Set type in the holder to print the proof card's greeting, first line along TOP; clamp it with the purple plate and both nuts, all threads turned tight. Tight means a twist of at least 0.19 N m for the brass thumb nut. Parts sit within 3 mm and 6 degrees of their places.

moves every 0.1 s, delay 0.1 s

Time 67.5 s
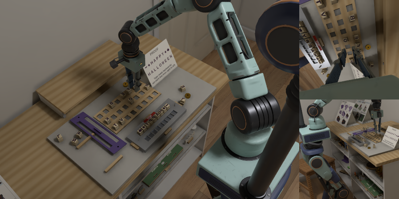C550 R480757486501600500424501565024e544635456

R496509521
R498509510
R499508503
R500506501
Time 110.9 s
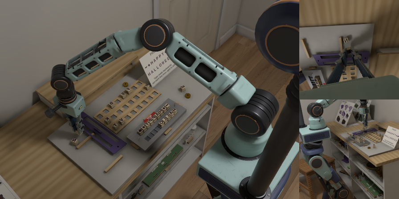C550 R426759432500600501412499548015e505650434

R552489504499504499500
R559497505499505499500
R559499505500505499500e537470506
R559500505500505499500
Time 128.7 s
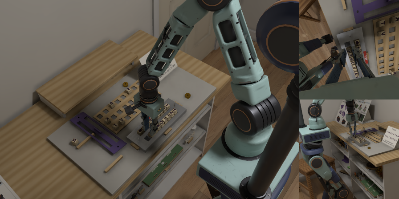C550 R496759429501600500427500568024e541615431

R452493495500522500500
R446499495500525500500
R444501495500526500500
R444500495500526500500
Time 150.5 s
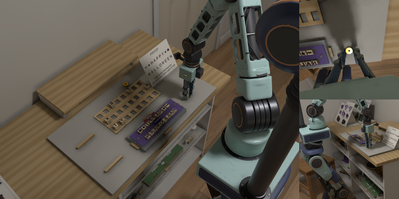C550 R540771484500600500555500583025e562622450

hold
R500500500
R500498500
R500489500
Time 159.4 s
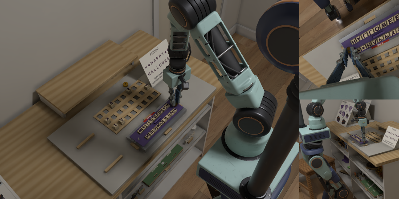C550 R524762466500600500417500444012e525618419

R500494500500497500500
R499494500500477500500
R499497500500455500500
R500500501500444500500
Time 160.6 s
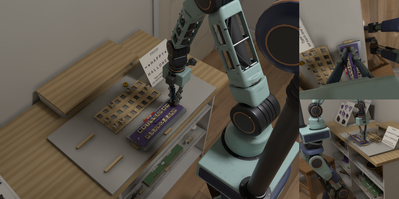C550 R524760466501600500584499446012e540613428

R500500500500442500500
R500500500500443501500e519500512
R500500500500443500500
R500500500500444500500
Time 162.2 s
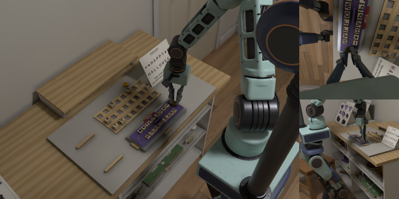C550 R524761466500600500402500522012e569618446

R500501500500447500500
R500505500500467501500
R500509500500493500500
R500507499500523500500
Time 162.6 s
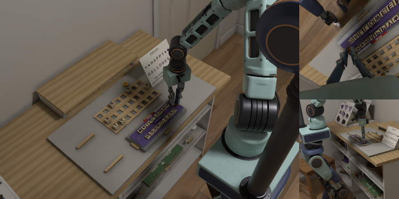C550 R524762467500600500408500461012e575622451

R500504500500546500500
R500504500499557500500
R500504500499559500500
R500504499500559500500
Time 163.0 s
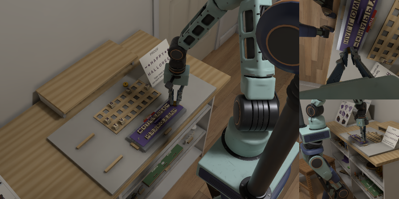C550 R524762467500600500404500527012e569620448

R500504499500559500500
R500504499499558500500
R500504499499559500500
R500504499500559500500
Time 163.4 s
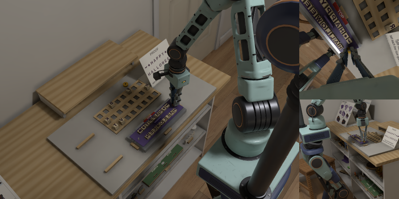C550 R524762467500600500458500591012e561616443

R500504499500559500500e483499492
R500504499499559500500
R500504499499558500500
R500504499499559499500
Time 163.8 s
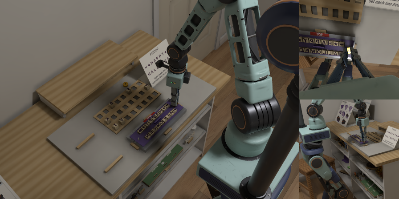C550 R524762467500600500542500591012e555615439

R500504499500559499500
R500504499500560500500
R500504499500559500500
R499504499499558500500
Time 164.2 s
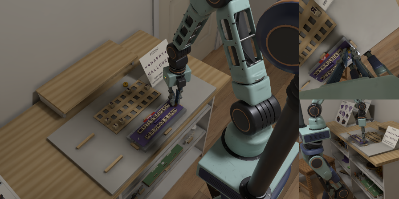C550 R524762467500600500597500525012e547614434

R499504499499558500500
R499504499500558500500
R499504499500559500500
R499504499500559500500
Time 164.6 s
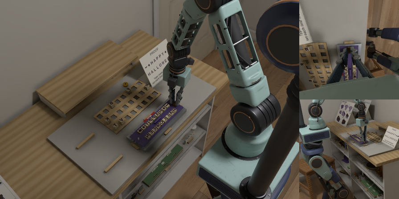C550 R524762467501600500582499443012e540614430

R499505499500559500500
R499505499500559500500
R499505500500559500500e485505493
R499505500500559500500
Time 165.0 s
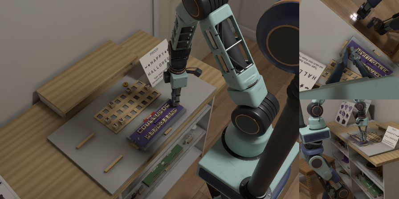C550 R524762466501600500510500400012e533616425

R499505500500559500500
R499505500500559500500
R499505500500556500500
R499505500500535500500
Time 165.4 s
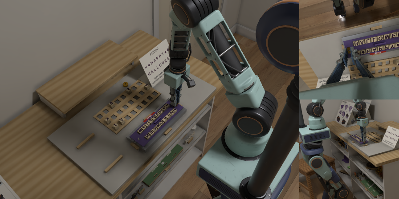C550 R524762466500600499430500428012e527618420

hold
R499505501500503500500
hold
R499504501
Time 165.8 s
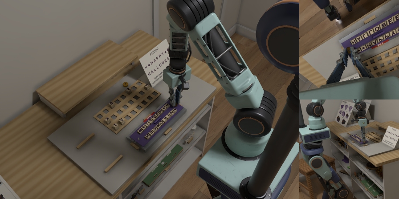C550 R524762466500600500417500444012e524619418

R499499501
R499494501500497500500
R500494500500476500500
R500497500501454500500
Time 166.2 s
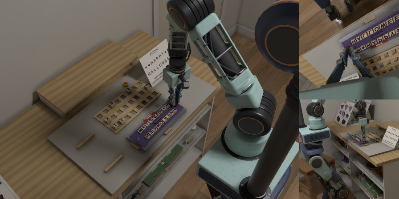C550 R524761466501600499421500438012e524618418

R500499501501445500500
R499500500500443500500
R500500500499443500500
R500500500500443500500
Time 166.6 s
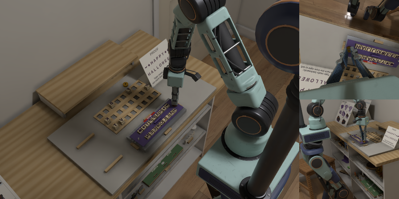C550 R524761466501600500492500400012e531615421

R500500500500443501500
R500500499500443500500
R500500500500443500500
R499500500500442500500
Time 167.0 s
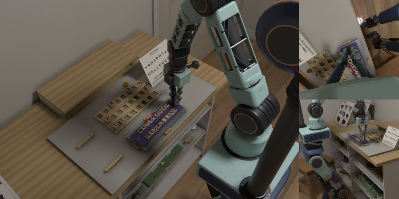C550 R524761466500600500571500429012e538614426

R500500501500442500500
R500500500500443500500
R500500500500444500500
R500500500500443500500
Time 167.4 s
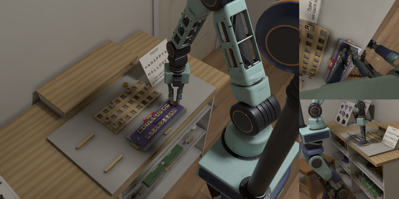C550 R524761466500600500600500509012e544613430

R500500500500443500500
R500501499500443500500
R500501499500443500500
R500500500500443500500e519503513
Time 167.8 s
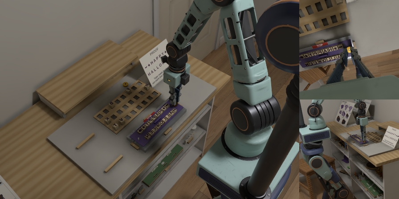C550 R524761466500600500557500582012e550613434

R500500500500444500500
R500500500500444500500
R500500499500443500500
R500500500500443500500
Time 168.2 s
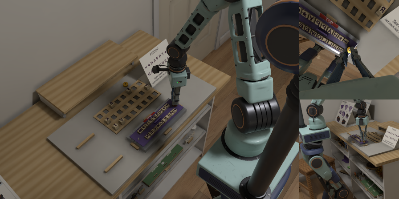C550 R524761466500600500474500597012e558614439

R500501500500443500500
R500501500500443500500
R500500500500443501500
R500500500500443501500
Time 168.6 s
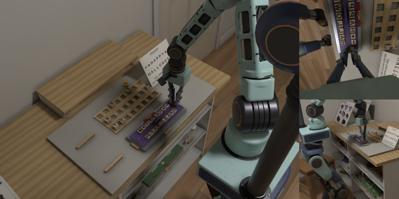C550 R524761466501600500409500542012e565617444

R500500499500443500500
R500501500500447500500
R500505500500466500500
R500509500500493500500
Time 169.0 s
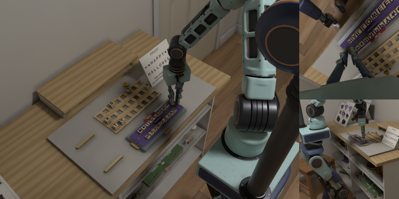C550 R524761466500600500407500464012e573621449

R500507500500523500500
R500504500500546500500
R500504500500557500500
R500504500500560500500
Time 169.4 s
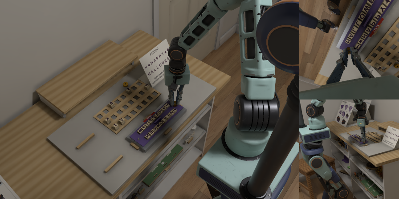C550 R524762466501600500400501505012e570620449

R500504500499559500500
R500504500499559500500
R500504499500559500500
R500504499500559500500
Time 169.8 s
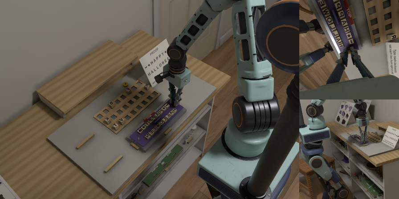C550 R524762467500600499439501580012e562617444

R500504499500559500500
R500504499500559500500
R500504499500559500500
R500504499499559500500
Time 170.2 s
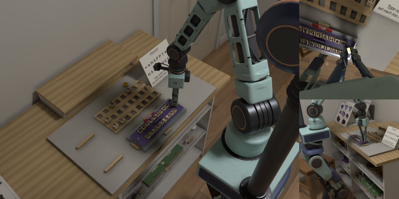C550 R524762467500600500522500598012e554615439

R500504499499559500500
R500504499499558500500
R500504499500559500500
R500504499500560499500e484502493
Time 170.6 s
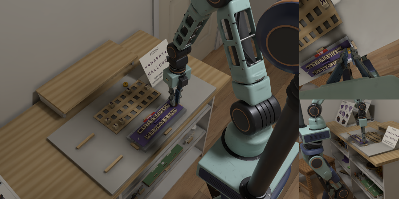C550 R524762467500600500589500546012e548614435

R499504499499558500500e485503494
R499504499499559500500e483503493
R499504499500558500500
R499504499500559500500
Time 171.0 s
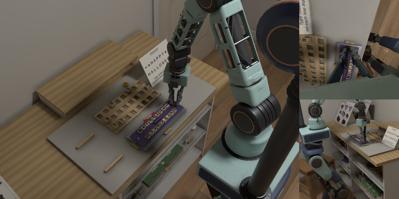C550 R524762467500600500593500462012e541615430

R499504499500559500500
R499504499500559500500
R499504500500559500500
R499504500500559500500
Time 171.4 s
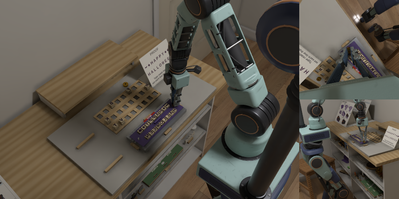C550 R524762466500600500531500405012e534615426

R499505500500559500500
R499505500500558500500
R499505500500559500500
R499505501500556500500
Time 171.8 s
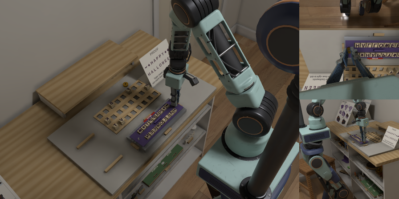C550 R524762466500600500447500415012e526618421

R499505501500535500500
R499505501500513500500
hold
hold
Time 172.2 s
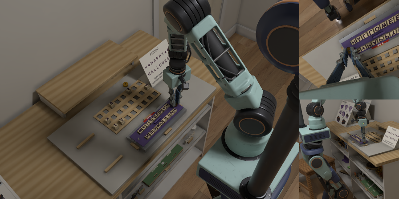C550 R524762466500600499417500444012e521620417

R499499501
R499494501500496500500
R500494500500476500500
R500497500500455501500
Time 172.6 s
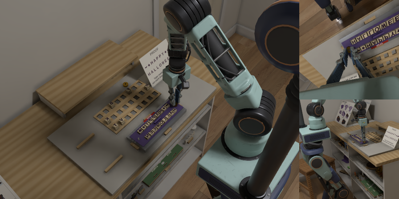C550 R524761466501600499421500438012e522619416

R500500501500445501500
R500499501501442500500
R499499500501442500500
R499500500500443500500
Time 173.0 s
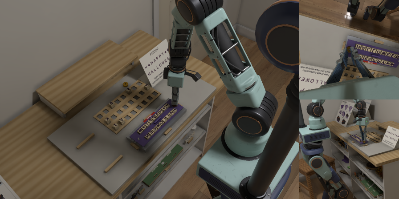C550 R524761466500600500493500400012e529616420

R500501500500443500500
R500500500500442500500
R500500500500444500500
R500500500500443500500
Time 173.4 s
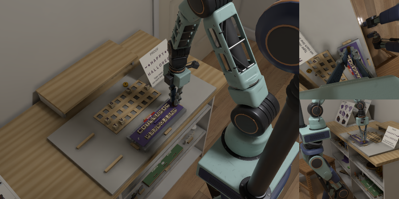C550 R524761466500600500572500430012e536614425

R500500500500443500500
R500500499500443500500
R500500500500443500500
R500500500500443500500e519500512
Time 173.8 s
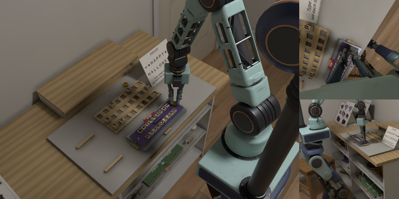C550 R524761466500600500600500509012e542613429

R500500500500443500500
R500500500500444500500
R500500499500443500500
R500501500500442500500
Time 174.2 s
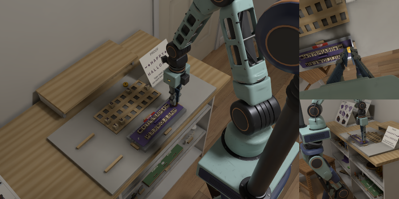C550 R524761466500600500557500582012e550613434

R500501500500443500500
R500500500500444500500
R500500500500444500500
R500500500500443500500
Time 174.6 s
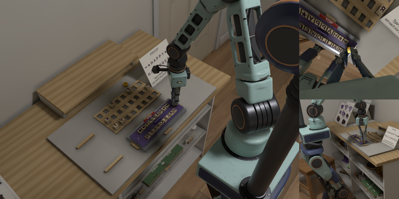C550 R524761466500600500474500597012e557614438

R500500500500443500500
R500500500500443501500
R500501499500443500500
R500501499500443500500
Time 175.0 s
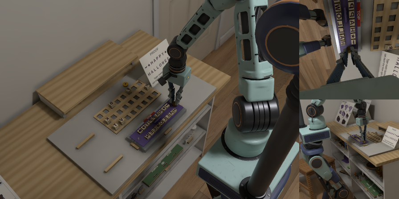C550 R524761466500600500409500542012e564616443

R500500499500443500500
R501500500500447501500
R500505500500467501500
R500509500500493500500
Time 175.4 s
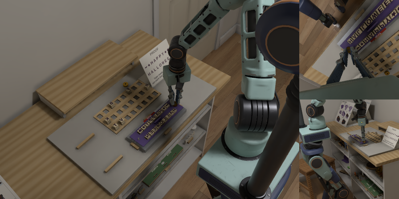C550 R524761466500600500407500464012e572620448

R500507500500523500500
R500504500500546500500
R500504500499556500500
R500504500499559500500
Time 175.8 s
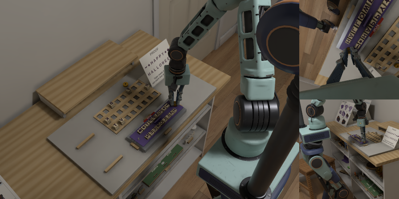C550 R524763466500600500400500505012e568619448

R500504500500559500500
R500504500500559500500
R500504500500559500500
R500504500500559500500
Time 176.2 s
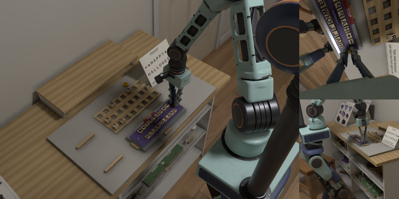C550 R524763467500600500440500580012e560617443

R500504499499558500500
R500504499499558500500
R500504499500559499500
R500504499500559499500
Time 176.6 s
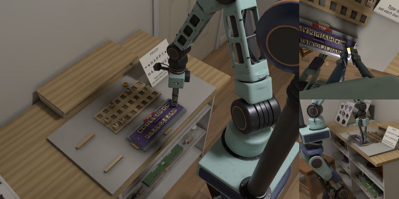C550 R524763467500600500521500598012e553615438

R500504499499559500500
R500504499499560500500
R500504499500559500500
R500504499500559500500
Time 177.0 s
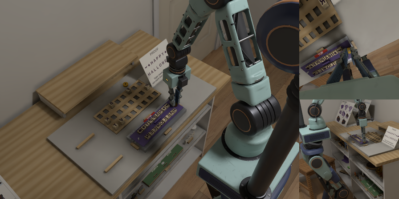C550 R524763467500600500589500546012e546615434

R500504499499559500500
R499504499499559500500
R499504499500559500500
R499504499500559500500e485504494
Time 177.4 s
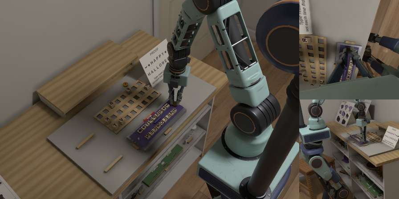C550 R524763467500600500593500462012e539615429

R499505499500559500500
R499505499500558500500
R499505499500559500500
R499505500500559500500
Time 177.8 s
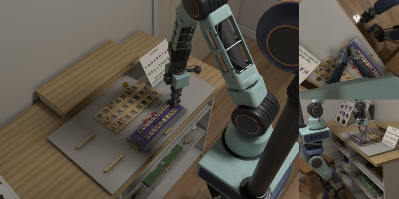C550 R524763466500600500530500405012e533616425

R499505500500559500500
R499505500500559500500
R499505500500559500500
R499505501500555500500
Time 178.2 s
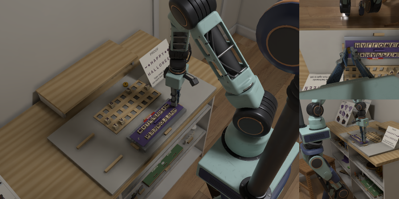C550 R524763466500600500446500416012e525618420

R499505501500534500500
R499505501500513500500
hold
hold
